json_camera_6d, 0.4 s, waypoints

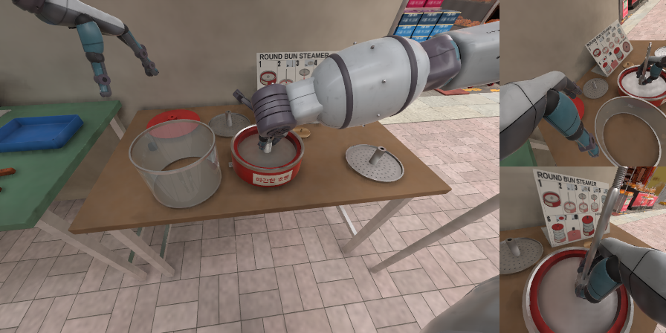R 61 -83 621, -25 47 85, 70 -52 49, 27, tips 21 35 153, 34 82 154, 9 81 154. L -299 -221 456, 16 73 66, -39 66 -64, 119, tips 21 14 152, 30 -130 154, 6 -130 154. Base. Camera 493, 0 -69 -73
{"right": {"position": [0.061, -0.083, 0.621], "rotation": [-0.668, -0.717, 0.199, 0.702, -0.519, 0.488], "gripper": 0.027, "thumb": [0.021, 0.035, 0.153], "index": [0.034, 0.082, 0.154], "middle": [0.009, 0.081, 0.154]}, "left": {"position": [-0.299, -0.221, 0.456], "rotation": [0.908, 0.156, -0.389, -0.388, 0.662, -0.641], "gripper": 0.119, "thumb": [0.021, 0.014, 0.152], "index": [0.030, -0.130, 0.154], "middle": [0.006, -0.130, 0.154]}, "base": [0.000, 0.000, 0.000]}

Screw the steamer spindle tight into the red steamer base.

{"right": {"position": [0.063, -0.083, 0.623], "rotation": [-0.929, -0.327, -0.174, 0.125, -0.718, 0.684], "gripper": 0.032, "thumb": [0.021, 0.032, 0.153], "index": [0.033, 0.083, 0.154], "middle": [0.009, 0.084, 0.154]}, "left": {"position": [-0.298, -0.221, 0.455], "rotation": [0.908, 0.157, -0.388, -0.388, 0.662, -0.641], "gripper": 0.119, "thumb": [0.021, 0.013, 0.152], "index": [0.030, -0.130, 0.154], "middle": [0.006, -0.130, 0.154]}, "base": [0.000, 0.000, 0.000]}
